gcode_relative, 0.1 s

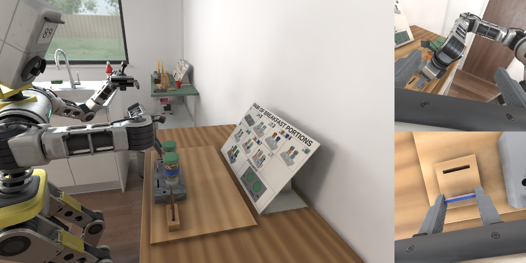R 484 -39 61, 38 -13 -91, -32 -95 0, 43. L 409 183 312, -8 -99 -7, -99 7 8, 110. Base. Camera 226 -802 544, 47 77 -44, 86 -51 2

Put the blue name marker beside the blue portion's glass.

T1 G91 G1 X-0.8 Y-1.8 Z15.0 A0.0 B0.0 C0.0 S29.8
